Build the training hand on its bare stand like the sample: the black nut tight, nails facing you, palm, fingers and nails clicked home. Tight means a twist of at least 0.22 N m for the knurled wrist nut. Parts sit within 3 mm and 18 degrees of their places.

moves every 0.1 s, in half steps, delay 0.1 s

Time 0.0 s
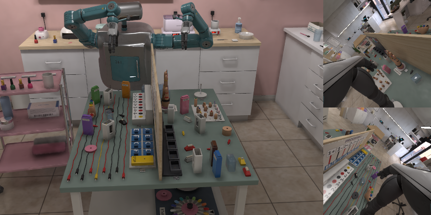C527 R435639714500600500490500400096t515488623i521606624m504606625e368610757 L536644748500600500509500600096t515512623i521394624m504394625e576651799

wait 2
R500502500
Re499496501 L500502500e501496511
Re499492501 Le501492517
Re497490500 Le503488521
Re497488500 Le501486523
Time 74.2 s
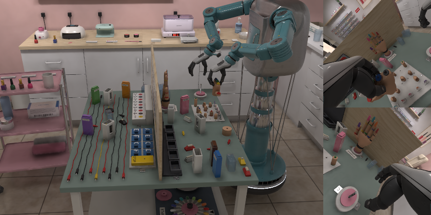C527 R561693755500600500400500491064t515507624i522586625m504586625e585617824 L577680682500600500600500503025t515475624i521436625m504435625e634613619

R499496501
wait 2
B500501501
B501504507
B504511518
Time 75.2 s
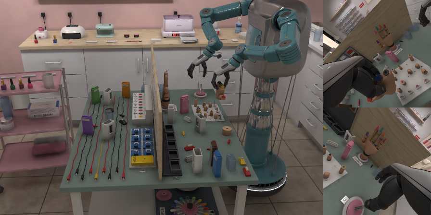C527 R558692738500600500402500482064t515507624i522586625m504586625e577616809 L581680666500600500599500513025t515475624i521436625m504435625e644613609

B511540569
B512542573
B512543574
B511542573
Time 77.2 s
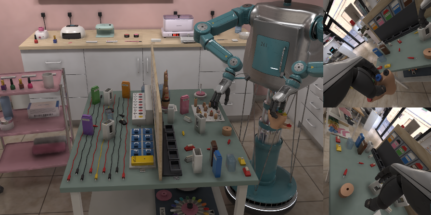C527 R578693637500600500423500436060t515509624i521584625m504584625e557617710 L632680589500600500580500560025t515475624i521436625m504435625e715613571

R538556451t500502500i500499500e544540448
R529574464499500499500t500505500i500496500m500497500e543546461
R517580481t500501500i500499500m501500500e535548478
R505570494t500499500m500499500e526540491
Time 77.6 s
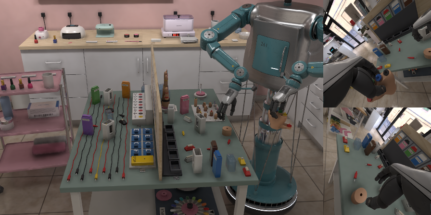C527 R585705629500600501423501436054t515514624i521581625m504583625e565624700 L632680589500600500580500560025t515475624i521436625m504435625e715613571

R500552500
R499526499
R500510500
hold
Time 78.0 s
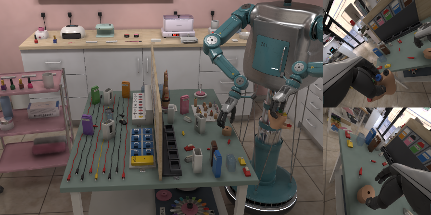C527 R585714628500600500423500436055t515512624i521582625m504582625e570631699 L632680589500600500580500560025t515475624i521436625m504435625e715613571

hold
R501514501
R504528501
R504538501499498501500
R503536500
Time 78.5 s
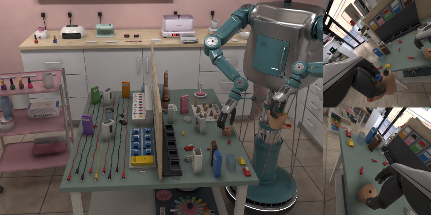C527 R585717628500600500423500436055t515512624i521582625m504582625e571633699 L632680589500600500580500560025t515475624i521436625m504435625e715613571

R501530501500500500500
R500520500
R500510500
R500504500
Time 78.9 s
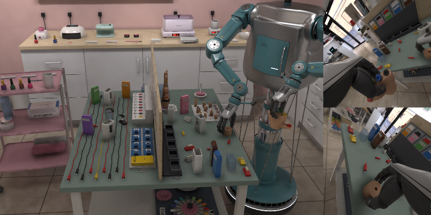C527 R586723628500600500424500435055t515512624i521582625m504582625e574637699 L632680589500600500580500560025t515475624i521436625m504435625e715613571

hold
hold
hold
Rt500505500i500495500m500495500
hold
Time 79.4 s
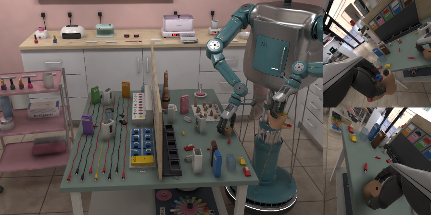C527 R586724628500600500424500435055t515512624i521582625m504582625e574637699 L632680589500600500580500560025t515475624i521436625m504435625e715613571

Rt500505500i500495500m500495500
Rt500504500i500495500m500495500
Rt500504500i500495500m500495500
Rt500499500i500499500m500495500
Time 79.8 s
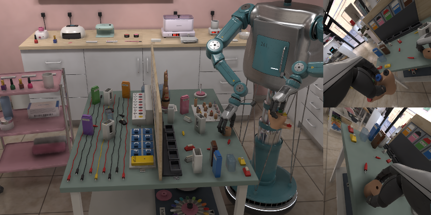C527 R586724628500600500424500435043t515517624i521576626m504575625e574637699 L632680589500600500580500560025t515475624i521436625m504435625e715613571

Rm500495500
Rt500502500i500498500m501500500
Rt500508499i500495499m500500499
Rt501513498i500492498m500499499
Rt501513498m500497499
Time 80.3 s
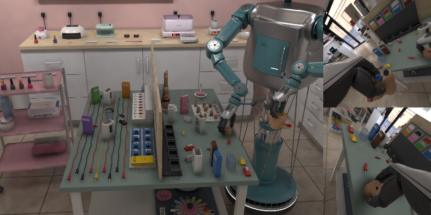C527 R586724628500600500424500435042t515517624i521574625m504573625e574637699 L632680589500600500580500560025t515475624i521436625m504435625e715613571

Ri499492499m500496499
hold
hold
R500482500e491484495
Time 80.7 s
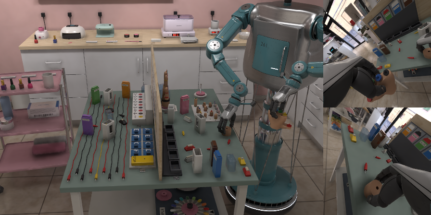C527 R586724628500600500424500435040t515518624i521573625m504573625e574637699 L632680589500600500580500560025t515475624i521436625m504435625e715613571

R500462500
R499438499
R500422500
R500406503500502500500e468448503
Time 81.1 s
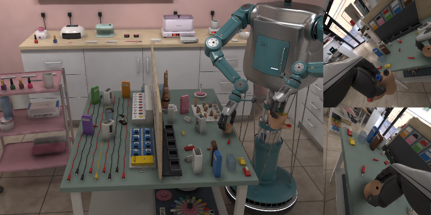C527 R586717628500600500424500436040t515518624i521573625m504572625e571633699 L632680589500600500580500560025t515475624i521436625m504435625e715613571

R499398507500506500500e468442503
R497406519500506500500e468446512
R492424530503506500500
R490452539
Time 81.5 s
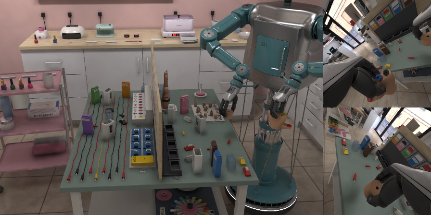C527 R585695631500600499421499438040t515518624i521573625m504572625e562620702 L632680589500600500580500560025t515475624i521436625m504435625e715613571

R489476536500502500500
R494492524
hold
hold
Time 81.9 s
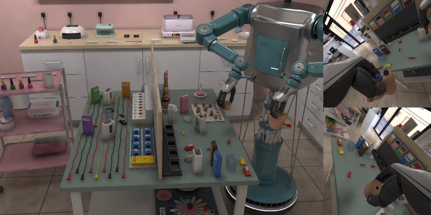C527 R584690637500600499421499439040t515518624i521573625m504572625e559618706 L632680589500600500580500560025t515475624i521436625m504435625e715613571

hold
B499498497
B498492488
B495485474
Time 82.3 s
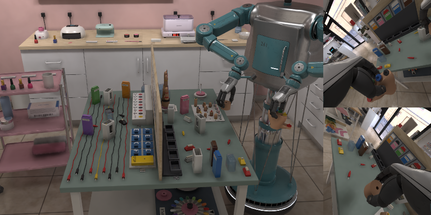C527 R583690638500600500420500440040t515518624i521573625m504572625e559618709 L631680590500600500580500560025t515475624i521436625m504435625e712613571

B492477461
B489471450
B487465440
B486461433
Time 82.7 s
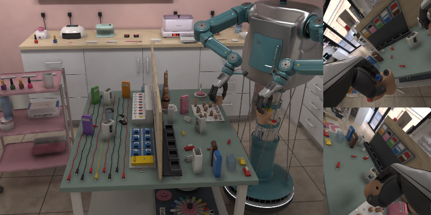C527 R573690661500600500413500451040t515518624i521573625m504572625e559618737 L614680607500600500587500549025t515475624i521436625m504435625e690613579

B484459428
B483458426
B484458427
B485459430
